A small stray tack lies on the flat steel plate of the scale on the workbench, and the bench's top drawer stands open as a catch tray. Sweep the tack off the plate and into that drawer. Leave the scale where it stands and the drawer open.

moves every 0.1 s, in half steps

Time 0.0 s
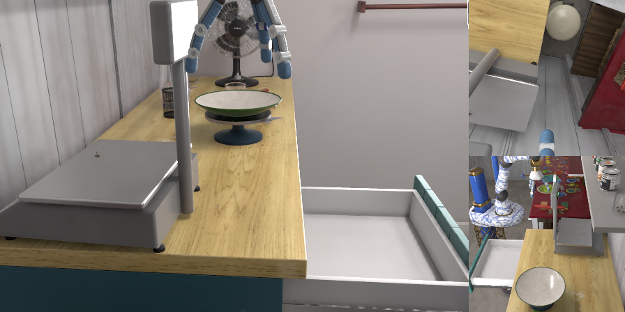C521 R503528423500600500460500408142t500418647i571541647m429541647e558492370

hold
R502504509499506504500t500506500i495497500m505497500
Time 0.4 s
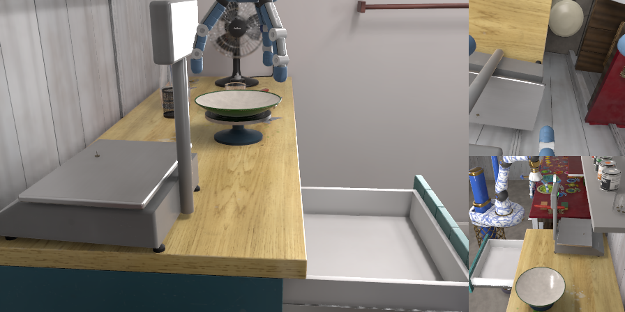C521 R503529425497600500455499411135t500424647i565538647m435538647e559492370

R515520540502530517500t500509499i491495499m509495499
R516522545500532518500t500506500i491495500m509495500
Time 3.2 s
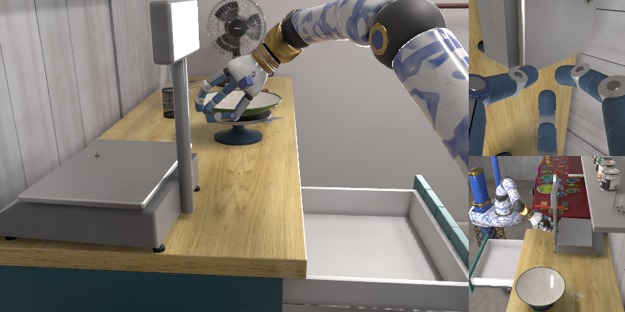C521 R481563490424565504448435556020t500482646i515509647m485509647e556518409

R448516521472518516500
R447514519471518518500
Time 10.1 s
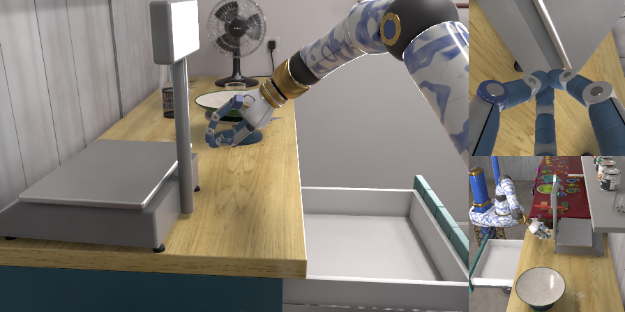C521 R487579488424564511476457587000t500494647i507504648m496500646e559515408

R516496493524478485500t500505498m507498497
R516496493526476483500t500503498i492495496m505499498e490492490
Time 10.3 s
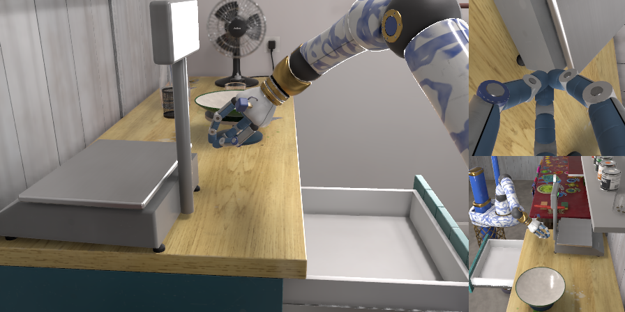C521 R488579487427568511466451580000t500494647i506504648m495500647e559514407

R515496495524474483500
R512494494524474483500
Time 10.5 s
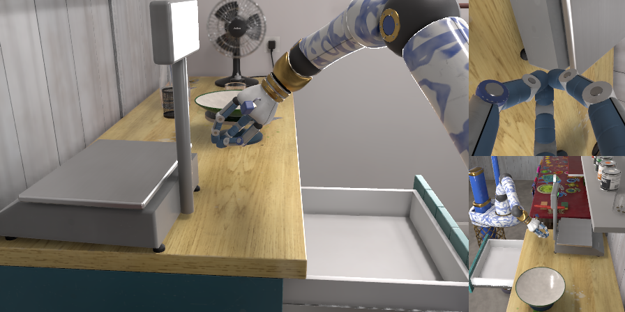C521 R490579487430571510456446572000t500494647i507504648m495500647e558513406

R513496495524474483500
R516496493524474483500
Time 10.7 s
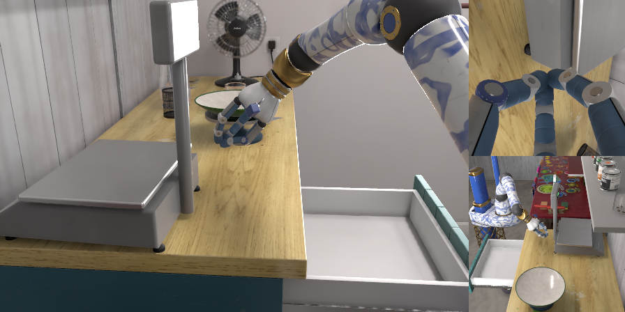C521 R491578486433573510448444564000t500494647i507504648m495500647e558512405

R515496495522474483500
R515496495521472482500
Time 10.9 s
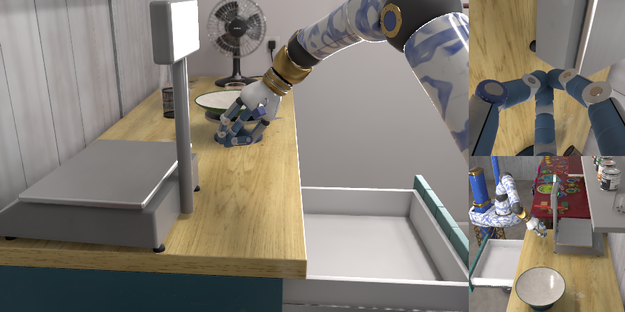C521 R493578486437577510437442552000t500494647i507504648m495500647e557512404

R515494495521472482500
R516494493521470482500
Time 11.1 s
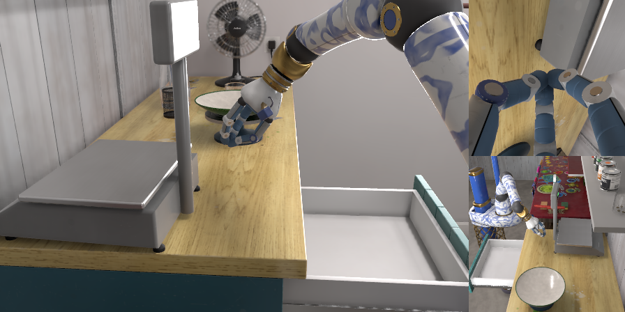C521 R495577485441580510428443540000t500494647i507504648m495500647e557511404

R516494493521470482500
R515496495520470484500
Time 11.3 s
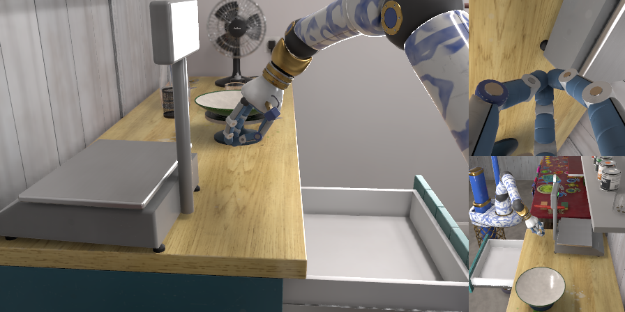C521 R496577485444583510423444531000t500494647i507504648m495500647e557511403

R515496495518470484500
R516496493516468483500
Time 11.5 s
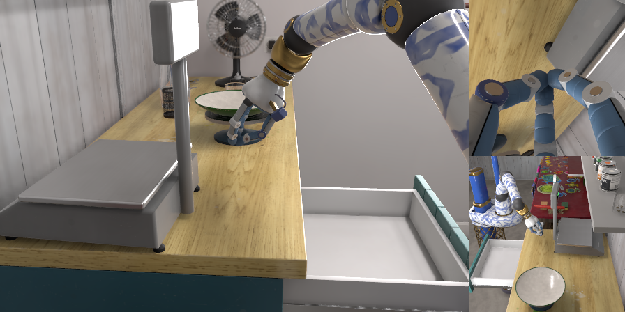C521 R499577484449586509416448515000t500494647i507504648m495500647e557510402

R515494495516468483500
R515494495516468483500
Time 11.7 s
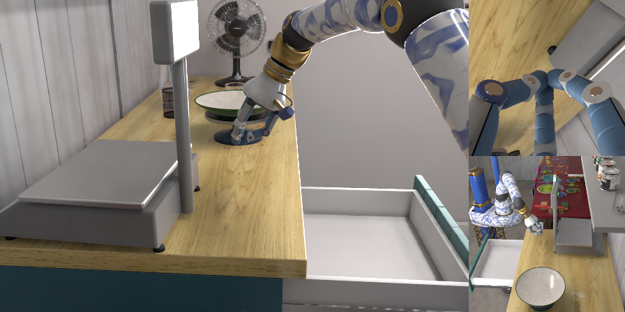C521 R500576484453588509412453501000t500494647i507504648m495500647e557510402

R516496493514468483500
R516496493514468483500
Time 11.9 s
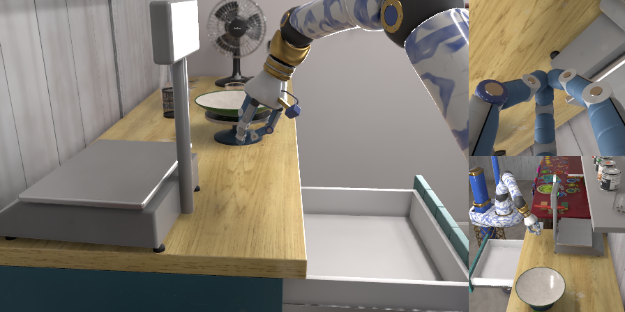C521 R502576483457590509410457492000t500494647i507504648m495500647e557510402

R515496495514466483500
R515494495512466484500
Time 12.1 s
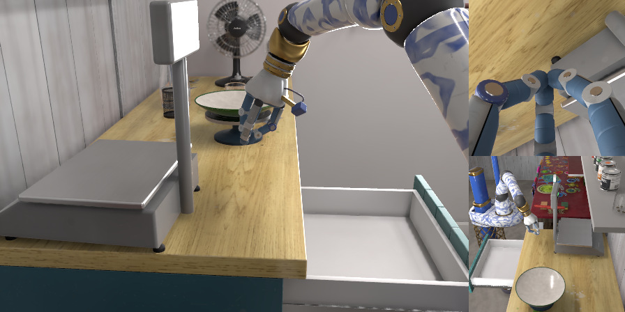C521 R504576482462592508410465475000t500494647i507504648m495500647e556510401

R515496495510466484500
R515496495510466484500
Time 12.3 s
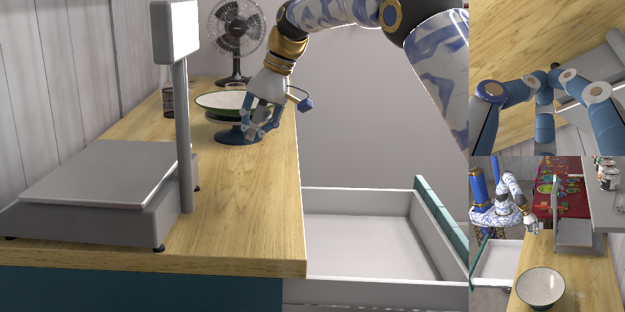C521 R506575482467594507412472463000t500494647i507504648m495500647e556510402

R515496495509466486500
R515494495507468487500
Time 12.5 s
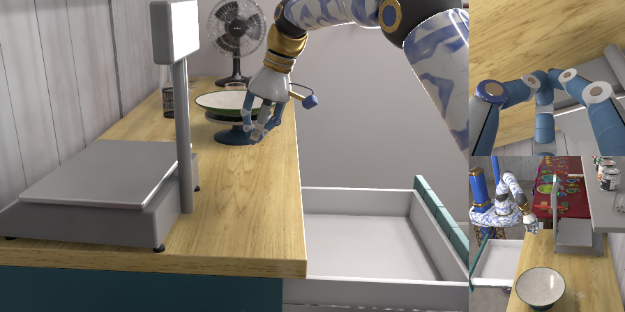C521 R508575481471595507416478451000t500494647i507504648m495500647e556510402

R509496498504480491500
hold
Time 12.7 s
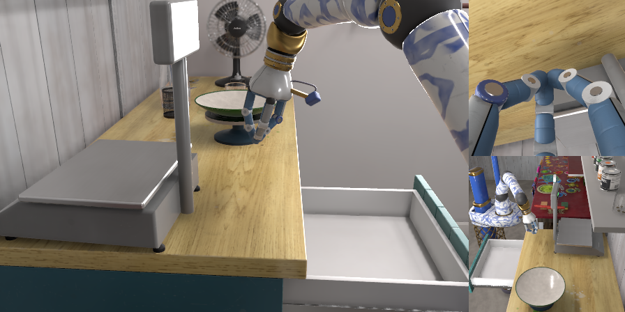C521 R509574481473596506418480446000t500494647i507504648m495500647e556510402

hold
hold
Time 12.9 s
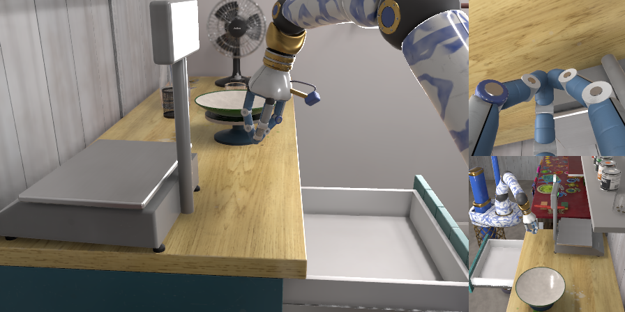C521 R508575481473596506418481446000t500494647i507504648m495500647e556510402

R497508512503498505500
R492516525506494510500
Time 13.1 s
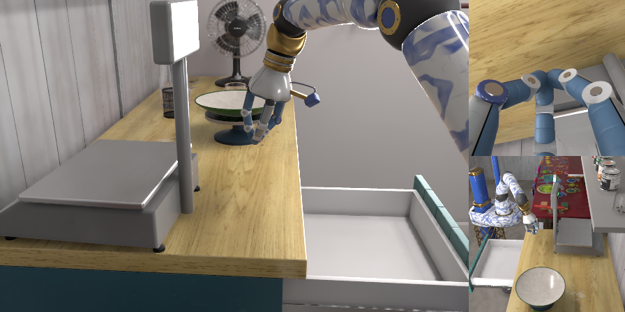C521 R508576483471596507419480444000t500494647i507504648m495500647e556511402

R485528540509490516500
R476534552513488524500
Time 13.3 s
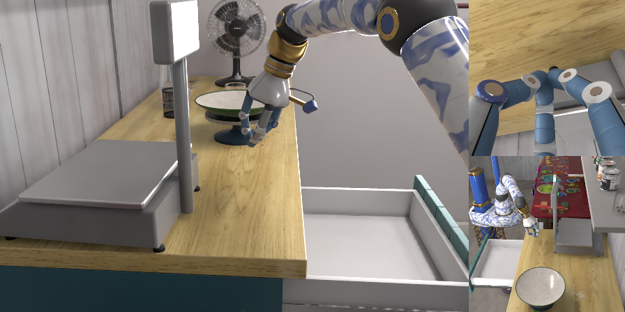C521 R506579487465593509423477440000t500494647i507504648m495500647e557513405

R468542558516486528500
R462544559516486528500
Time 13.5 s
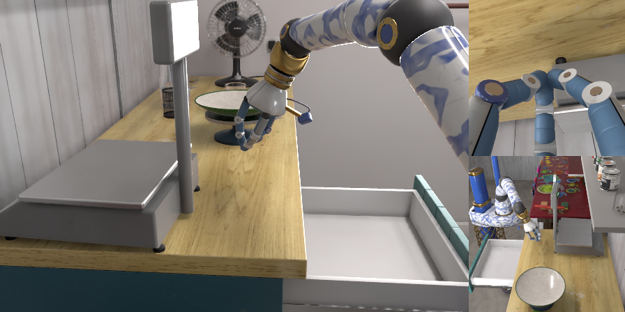C521 R503582492458590511428474436000t500494647i507504648m495500647e558517410

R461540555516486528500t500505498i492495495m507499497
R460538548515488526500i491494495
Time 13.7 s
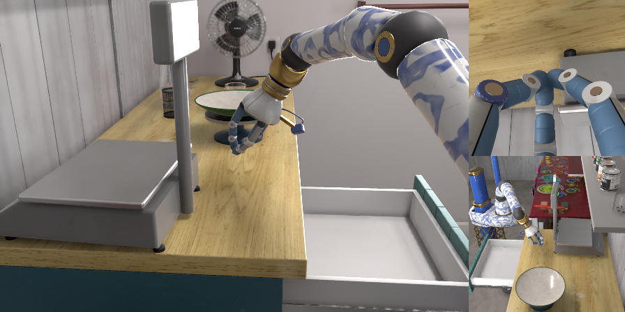C521 R498586498449585513434471431000t500494647i507504648m495500647e559522414

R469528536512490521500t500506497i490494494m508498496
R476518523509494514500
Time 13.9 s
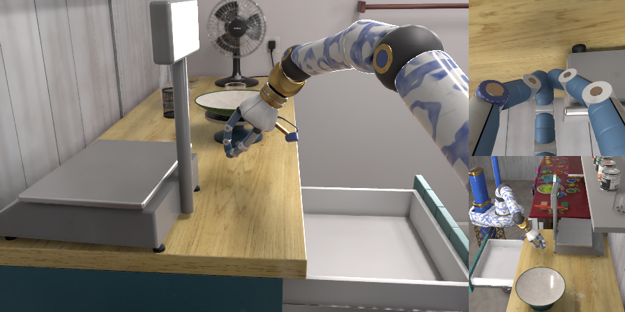C521 R494590503441579515440468427000t500494647i506504648m495500647e560527418

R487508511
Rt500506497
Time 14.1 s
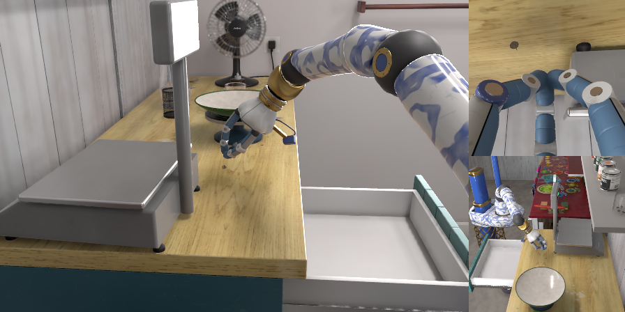C521 R493591504439578516440468426000t500493647i506504648m494501647e561529419

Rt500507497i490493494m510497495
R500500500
